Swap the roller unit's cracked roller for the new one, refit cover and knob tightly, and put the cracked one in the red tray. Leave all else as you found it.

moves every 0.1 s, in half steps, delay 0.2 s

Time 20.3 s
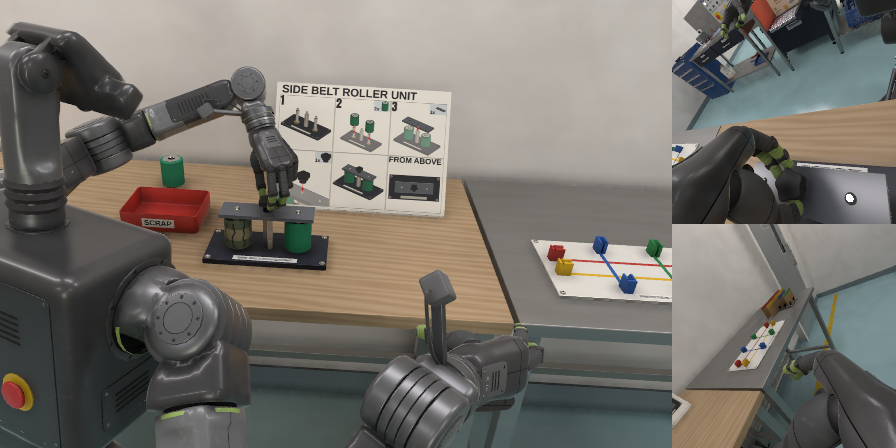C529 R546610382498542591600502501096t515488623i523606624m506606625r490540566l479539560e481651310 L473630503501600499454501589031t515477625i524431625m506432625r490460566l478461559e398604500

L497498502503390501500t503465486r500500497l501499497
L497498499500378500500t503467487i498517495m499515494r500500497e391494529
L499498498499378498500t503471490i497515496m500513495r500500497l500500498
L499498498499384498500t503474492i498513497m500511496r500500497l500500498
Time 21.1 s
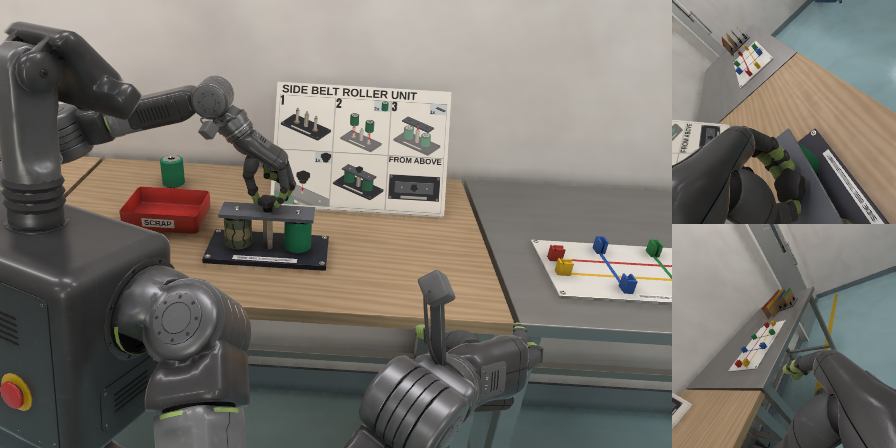C529 R545610382498542591600502501096t515488623i523606624m506606625r490540566l479539560e481651310 L473630503500600500400500492027t513475624i524432625m506433625r490460559l479460554e373598506

L501498502500376500500t504489498i499503499m500503499l500499498
L503498501500372500500t505484496i499506498m500505498r499499499e582448473
L503498501500370500500t505483496m500506498
L503498501501368502500t505481495i499507499m500506498r499498499e609446452
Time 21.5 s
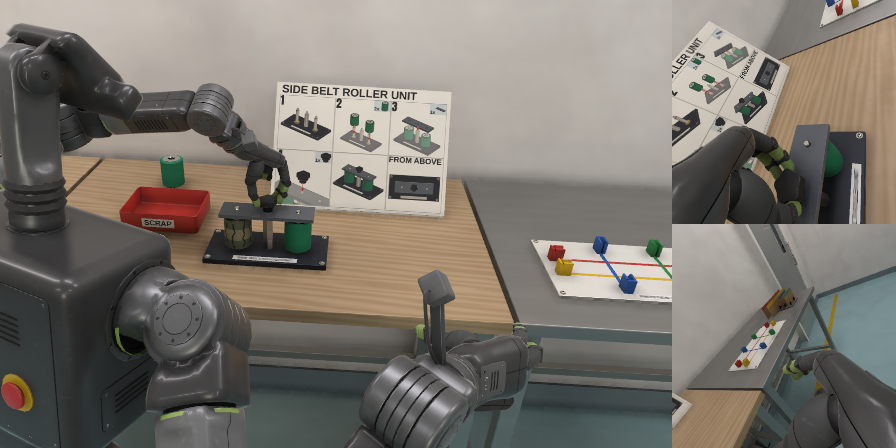C529 R545609382498542591600502501096t515488623i523606624m506606625r490540566l479539560e481651310 L473630503500600499433499425029t513476624i524432625m506433625r490459557l478458552e381591504

L503498501501370502500t506478494i499508499m500508498e610428438
L501498502501370502500e606424424
L501496502501368502500t507479495i499508498
Re500500500 L502498503499368503500t507482495m500507498e605494429
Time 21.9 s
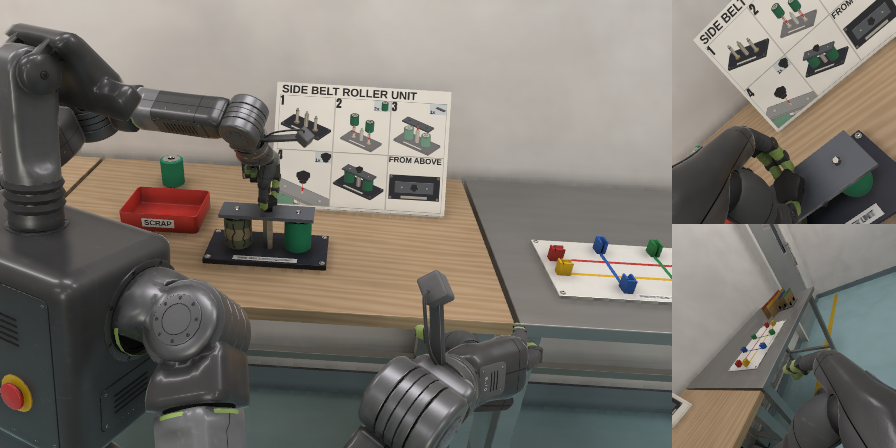C529 R545609382498542591600502501096t515488623i523606624m506606625r490540566l479539560e481651310 L473630503501600499510499401028t512475624i524432625m506433625r490457556l478458551e400579494

L500500504499374503500t507484496i499507498m500506498e598492422
L502498503500412500500t506487497i499506498m500505498e571484436
L502496503500456500500t507488498i499505499
Lt507488497
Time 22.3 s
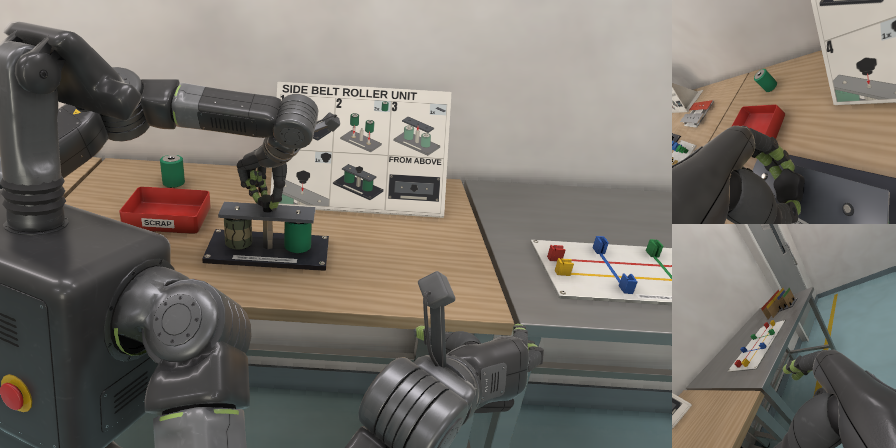C529 R546610381499542591600502501096t515488623i523606624m506606625r490540566l479539560e480651310 L473630503500600500579500439028t513475624i524432625m505432625r490457556l478458551e416577481

Lt506485496i499508498m501508497
Lm501508498
L499500503
Lt506485496
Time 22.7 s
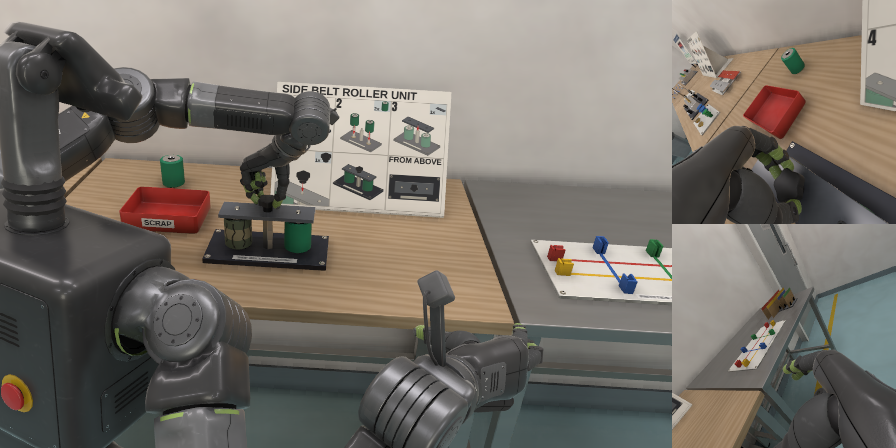C529 R545610381498542591600502501096t515488623i523606624m506606625r490540566l479539560e480651310 L473630503500600500585500448028t514475624i524431625m506432625r490457556l478458551e417577480

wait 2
L500498504500502500500t504490498i499505499m500505499
L500498504500512500500t501498500i500501500m500501500
L500498504498550501500t500501500i500499500m500499500e467504530
L501498506497590499500t500501500i500499500m500498500
L500498504497618499500t500502500i500498500m500498500e416500563
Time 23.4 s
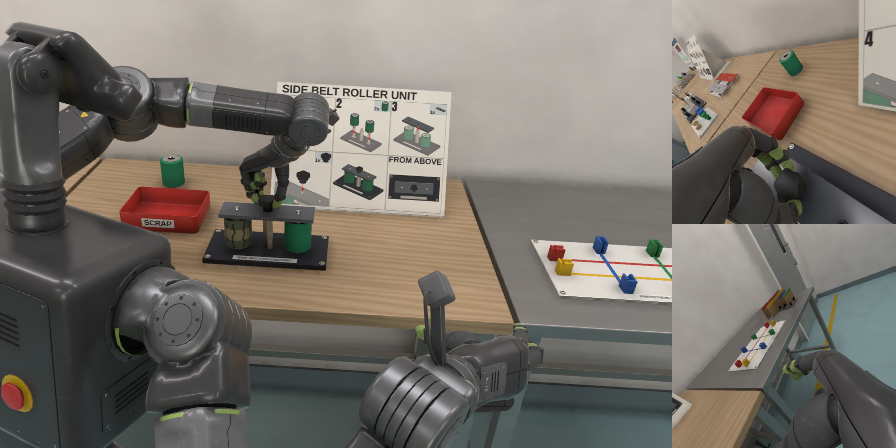C529 R546610381498542591600502501096t515488623i523606624m506606625r490540566l479539560e481651310 L473630503500600501579501439030t514476625i524430625m506431625r490457556l478458551e415576482

L499496503500624500500t500502500i500497500m500498500
L497498499501626502500t500502500i500498500
L497498499500626500500
L497500499500626500500i500501500
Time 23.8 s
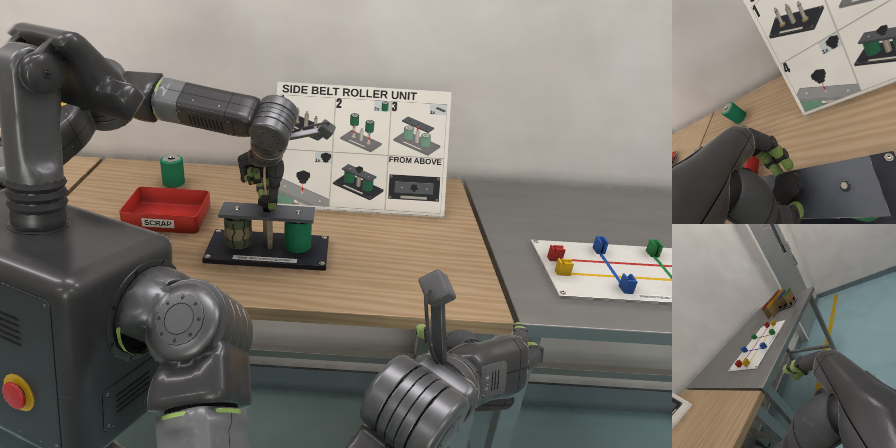C529 R546610382498542591600502501096t515488623i523606624m506606625r490540566l479539560e481651310 L473630503500600500514500401036t514479625i524427625m506428626r490457556l478458551e398576493

L497498502500624500500
L497500502500624500500m500499500r500502503l501502503
L497500502500624500500i500499500r501503504l500501502e423550531
L498500501498618501500i500499500r500502506l500501502
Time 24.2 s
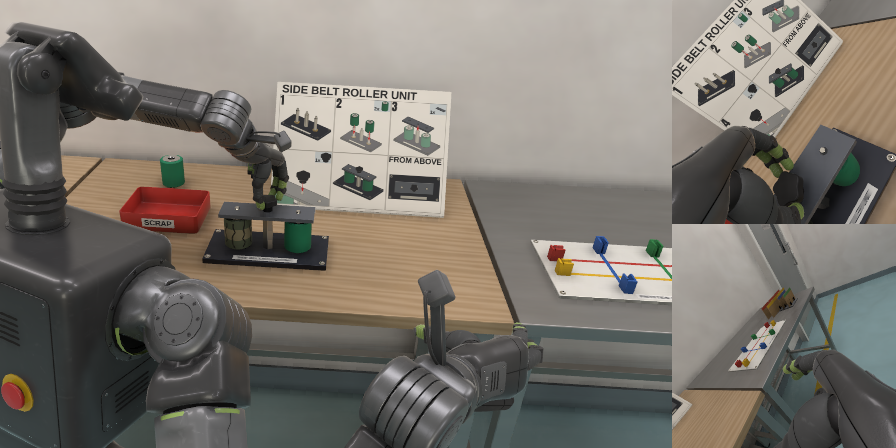C529 R545610382498542591600502501096t515488623i523606624m506606625r490540566l479539560e481651310 L473629503500600500438500422036t514479625i524428625m506428626r490458557l478459552e380581502

L499498503500612500500l501502503
L499500503497606499500r500501503l501502503
L498500504497604499500r500500502l501502503
L498500504497606499500r500500502l500500502e539570507
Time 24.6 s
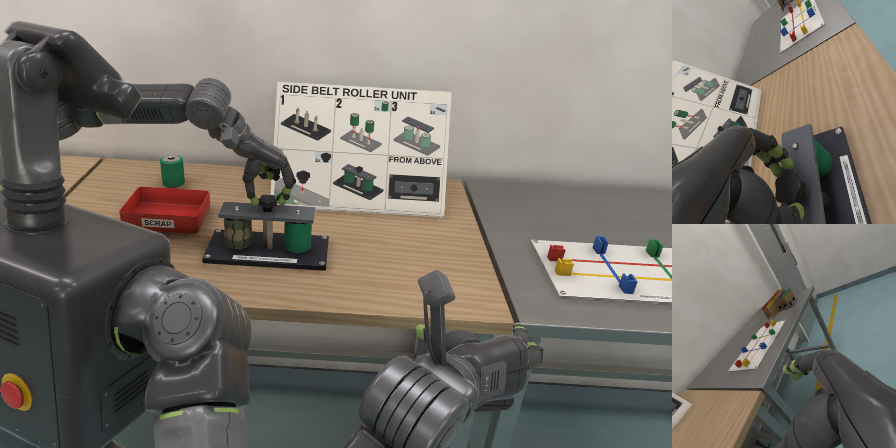C529 R546610382498542591600502501096t515488623i523606624m506606625r490540566l479539560e480651310 L473629503499600501401500484037t514479625i524427625m506427626r490460563l479461556e372592505

L499500503500612500500r500500502l500500502
L498500501500616500500t501496500i500503500m500504500r500500502l500499503
L500498500500622500500t501494500i500505500m500506500
L500498500500616500500
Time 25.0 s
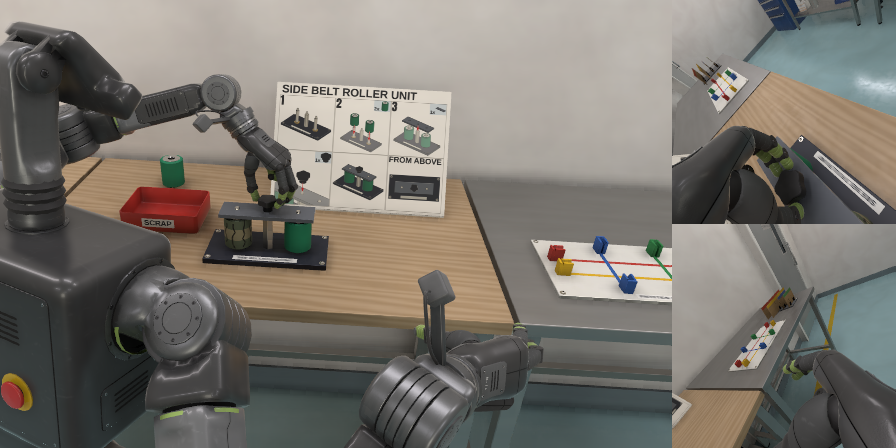C529 R546610382498542591600502501096t515488623i523606624m506606625r490540566l479539560e481651310 L473629503500600500415499552036t515479625i524428625m506428626r490460565l479461558e381602505

L499500498500582500500t500494499i499502500m500502499l501500500
L497500499500530500500t500482495i499507498m500506497r500499498l500500498
L497500502501462502500t501472491i498511497m500510495r500500497l501500497e457498514
L497500502501410502500t501476492i499510497m500509496r500500497
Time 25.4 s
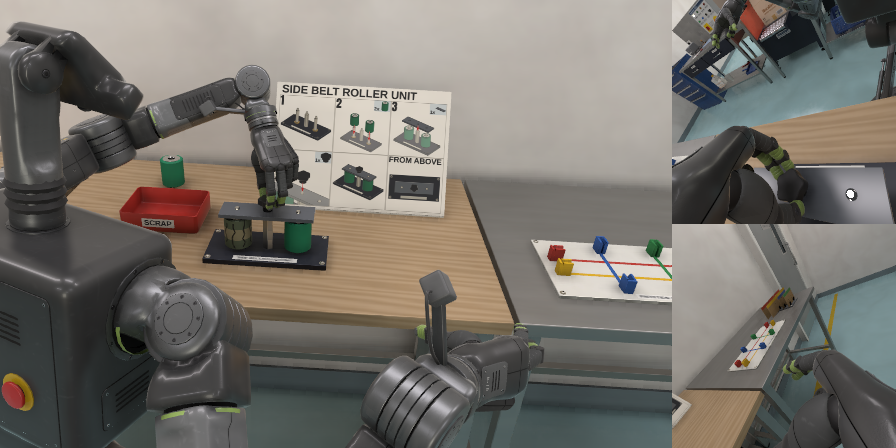C529 R546610382498542591600502501096t515488623i523606624m506606625r490540566l479539560e481651310 L473629503500600500453501589029t516476625i523431625m506433625r490460565l479461559e396602501

L498498501502382499500t501478493m500508497r500500497l501499497
L497498499501376497500t501485496i499506498m500505498r500500497
L499498498501382497500t501483495i499508498m500507498r500500497l500500498
L500498500499388498500t502480494r500500497l500500498e443452502
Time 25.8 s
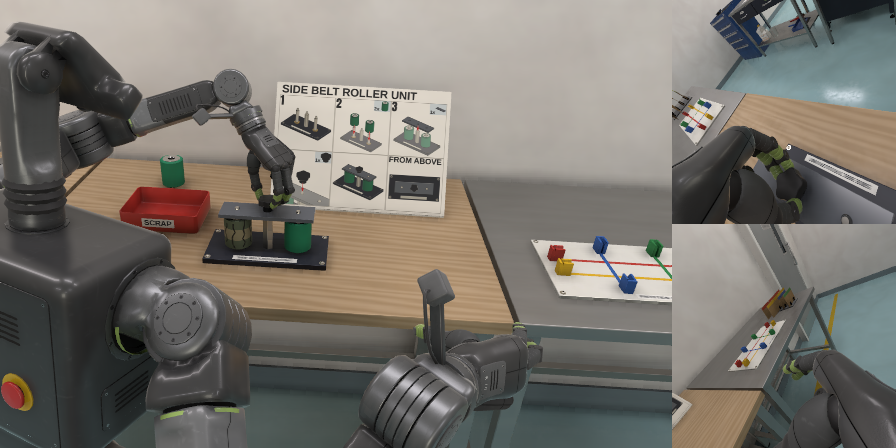C529 R545609382498542591600502501096t515488623i523606624m506606625r490540566l479539560e481651310 L473630503499600501410499543028t515475624i524431625m506433624r490460561l479460556e379602506

L502498499499394498500t503478493i499510498m499509497l500500498
L500498500499396498500t504477493r500499497l500499498
L500498500500392500500l500499498e523466491
L503498501500384500500t504478493i499508498
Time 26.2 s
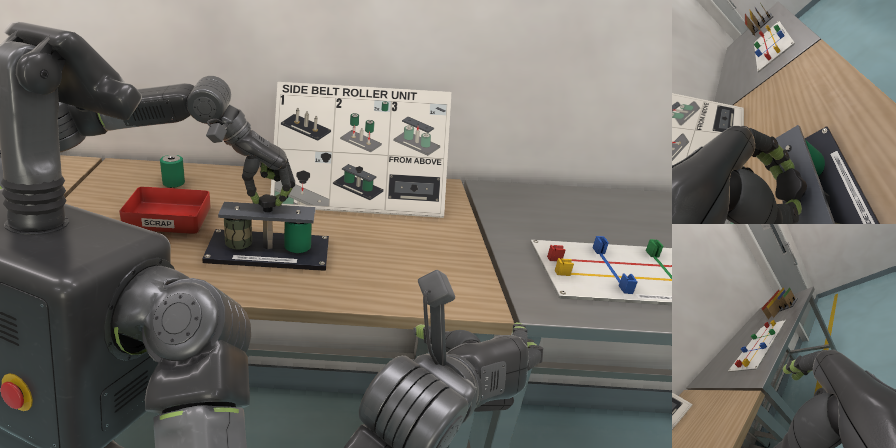C529 R545610382498542591600502501096t515488623i523606624m506606625r490540566l479539560e481651310 L473630503500600500403500474028t513475624i524432625m506433624r490460558l479460553e372593506

L503498501500376500500
L503498501502372499500t505479494m500508497r500499499l500499499e589452469
L502498503500370500500e603448458
L502496503501372502500
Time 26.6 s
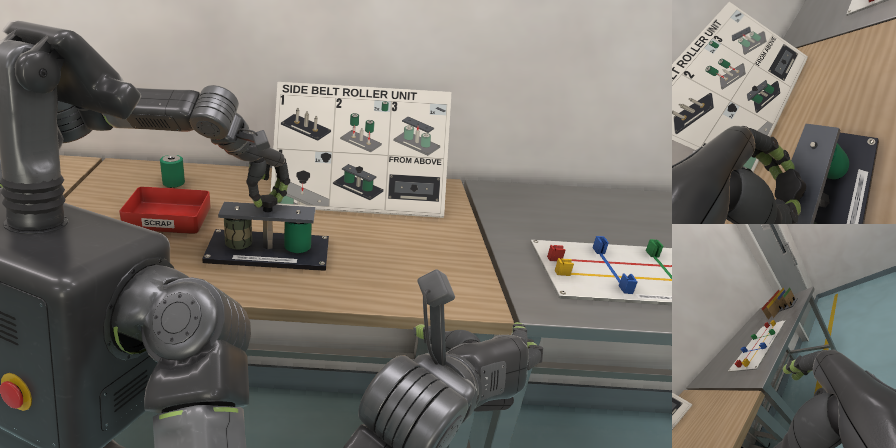C529 R545609382499542591600502501096t515488623i523606624m506606625r490540566l479539560e480651310 L473630503500600499448500414028t513475624i524432625m505433624r490459557l478459552e383586502

Re503500501 L502498503501372502500t506480494i498507498r499498499e610462442
L502496503501372502500m500507498
L501496502500372500500t504487497i499505499m500505499r500499500e604494439
L499500503498370501500t501497500i501501500m500501500r501501500e600488425
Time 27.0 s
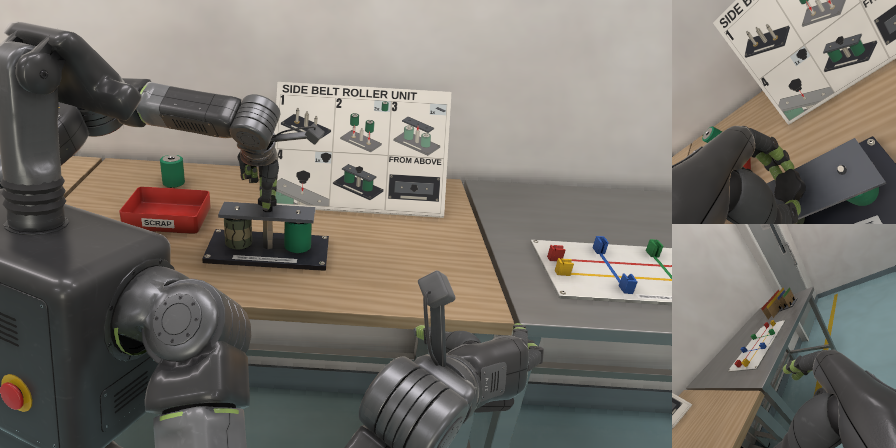C529 R546610381499542591600502501096t515488623i523606624m506606625r490540566l479539560e481651310 L473629503501600500527500404028t513475624i523432625m505432624r490457556l478458551e401580493

L499498503498384501500t500501500i501500500m500500499e587472419
L501496502500424500500t500501500i501499500m500499500r500501500
Lt501502500i500498500m500499500
Lt501502500i500497500m500499500
